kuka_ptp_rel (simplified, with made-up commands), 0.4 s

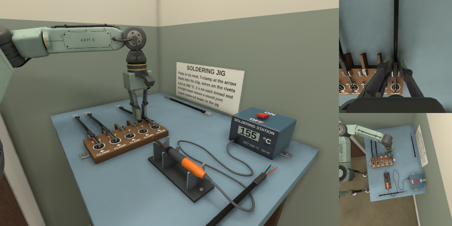R joints -80 109 80 111 -111 -91 -119, 640 156 44, 0 0 -100, 100 -8 0, 17. Torso joints 524. Base. Camera 325 -343 283, 62 68 -38, 74 -68 0

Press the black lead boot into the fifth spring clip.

PTP_REL {A1 0.54, A2 0.97, A3 -1.63, A4 -0.40, A5 -1.44, A6 -1.15, A7 -0.78}
GRIP(0.0)
